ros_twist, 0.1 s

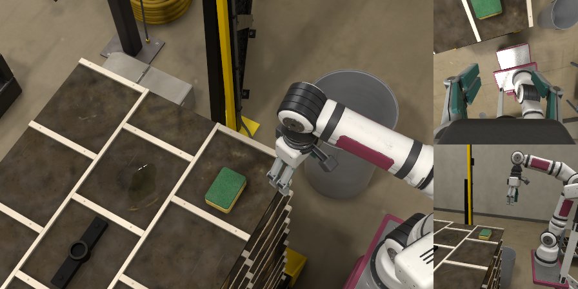R 538 69 1371, 1 -1 -100, -25 -97 1, 92. Camera 299 632 2621, 29 -38 -88, -86 -51 -7

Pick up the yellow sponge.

twist: {linear: {x: 0.096, y: 0.016, z: -0.079}, angular: {x: -0.10, y: -0.06, z: -0.76}}
gripper: {position: 0.092}
